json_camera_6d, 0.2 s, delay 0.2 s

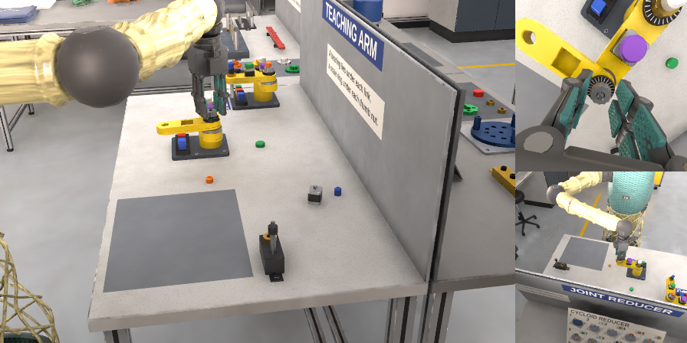R -111 -153 1339, 2 88 47, 88 -23 41, 34. Base. Camera 652, -2 -88 -47
{"arm": {"position": [-0.111, -0.153, 1.339], "rotation": [-0.468, -0.407, 0.784, 0.883, -0.233, 0.407], "gripper": 0.034}, "base": [0.000, 0.000, 0.000]}

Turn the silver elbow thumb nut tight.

{"arm": {"position": [-0.112, -0.153, 1.339], "rotation": [-0.969, -0.091, 0.228, 0.245, -0.454, 0.857], "gripper": 0.034}, "base": [0.000, 0.000, 0.000]}
